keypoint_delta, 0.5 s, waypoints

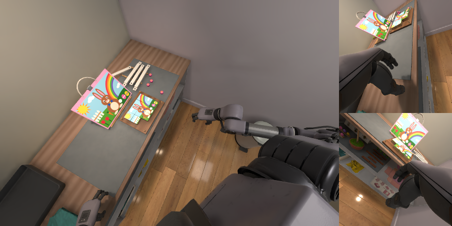R 191 733 229, 0 100 0, -94 0 33, 60, tips 15 9 124, 24 84 125, 5 84 125, -11 40 66, -27 38 59. L -320 731 -190, 0 100 0, 13 0 -99, 60, tips 15 -9 124, 24 -84 126, 5 -84 126, -11 -40 66, -27 -38 59. Base. Head -39 69. Camera 827, 0 93 36, 100 0 0

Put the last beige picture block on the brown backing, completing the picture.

R500499501505501498497501502t500500500i500500500m500500500r500500500l500500500 L500500500501501497500500506t500500500i500500500m500500500r500500500l500500500 B560548341
